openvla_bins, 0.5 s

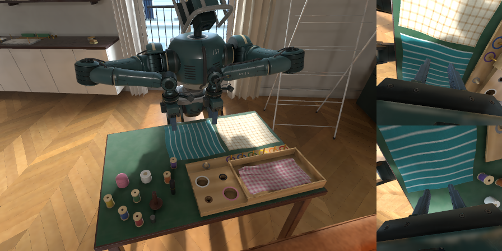R -67 -4 933, 3 80 60, 23 57 -79, 42. L 112 -31 961, 3 80 60, 23 58 -78, 41. Base. Camera 666, -3 -80 -61

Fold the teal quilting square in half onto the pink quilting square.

124 129 132 130 128 128 98 124 129 132 128 128 128 95 128 128 128
